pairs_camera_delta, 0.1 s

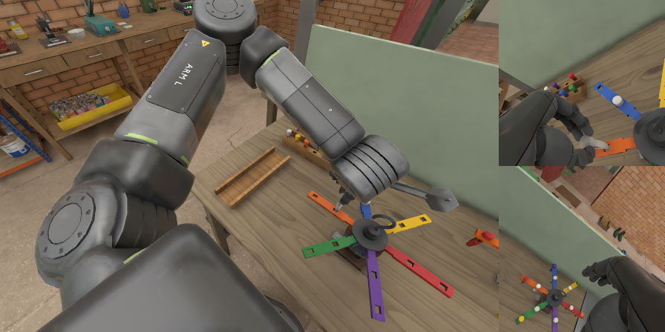R 495 38 60, 2 66 75, 71 -54 45, 96, tips 15 -12 123, 21 106 124, 4 106 125, -13 107 122, -28 104 102. L 225 68 472, 1 66 75, -49 66 -57, 11, tips 15 -32 124, 24 -56 125, 6 -59 125, -10 -43 56, -22 -42 51. Base. Head 45 48. Camera 588, -2 -66 -75

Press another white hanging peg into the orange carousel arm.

R: position x=+0 y=+0 z=+0 | L: position x=+0 y=+0 z=+0 rotation rx=-0.1 ry=+0.0 rz=+0.0 grip=-11 thumb thumb_x=+1 thumb_y=-9 thumb_z=-2 index index_x=-1 index_y=+4 index_z=-1 middle middle_x=+0 middle_y=+5 middle_z=-2 ring ring_x=+0 ring_y=+0 ring_z=+0 little little_x=+1 little_y=+1 little_z=+0 | base forward=+0 left=+0 turn_left=+0.0 | head pan=-0.1 tilt=+0.0
